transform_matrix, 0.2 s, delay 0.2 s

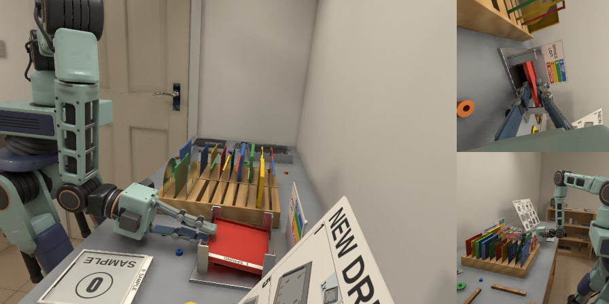R 534 -254 844, 98 1 -21, 21 1 98, 17. Base. Camera 628 -742 1178, -11 95 -29, 99 14 7
matrix: -0.007 0.208 0.978 0.534 1.000 0.006 0.006 -0.254 -0.005 0.978 -0.208 0.844; gripper: 0.017
base: 0.000 0.000 0.000

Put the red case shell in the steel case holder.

matrix: -0.011 0.549 0.836 0.535 1.000 0.012 0.005 -0.255 -0.007 0.836 -0.549 0.852
